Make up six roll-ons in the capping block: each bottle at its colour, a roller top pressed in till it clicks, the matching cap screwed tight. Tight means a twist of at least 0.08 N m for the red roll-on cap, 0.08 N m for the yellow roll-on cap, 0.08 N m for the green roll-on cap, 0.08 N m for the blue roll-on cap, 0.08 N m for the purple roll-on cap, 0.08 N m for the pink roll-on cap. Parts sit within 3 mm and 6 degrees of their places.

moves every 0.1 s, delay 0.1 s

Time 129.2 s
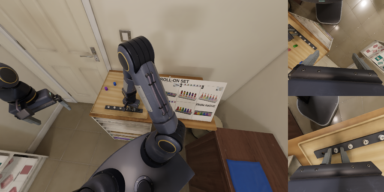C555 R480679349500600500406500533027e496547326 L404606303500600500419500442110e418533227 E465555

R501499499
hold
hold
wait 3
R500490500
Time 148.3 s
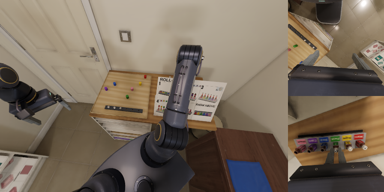C555 R581663413500600500405500532013e549566352 L404606303500600500419500442110e418533227 E465555

hold
hold
hold
R499499499
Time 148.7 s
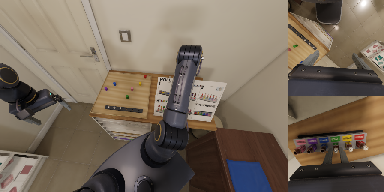C555 R581664413500600500405500532027e549566352 L404606303500600500419500442110e418533227 E465555

hold
R500498499
R500489499
R497480500
R482478502
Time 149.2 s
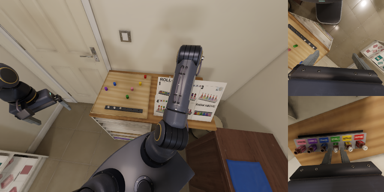C555 R581662413500600500405500532027e549566352 L404606303500600500419500442110e418533227 E465555

R466482504
R455490505
R450496504
R449499501500501500500
